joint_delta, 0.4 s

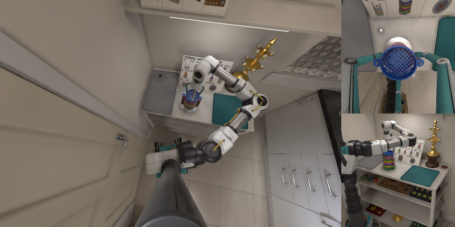R joints 94 62 -81 107 -85 101 8, 456 -261 196, -1 0 -100, -79 -61 0, 104, tips 0 -57 199, 51 30 200, -51 30 200. Torso joints 377. Base. Camera 50 -18 1014, 33 -5 -94, -17 -99 0

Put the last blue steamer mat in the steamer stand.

R481504493506485480499485t500524498i465482495m535482495 B500500500
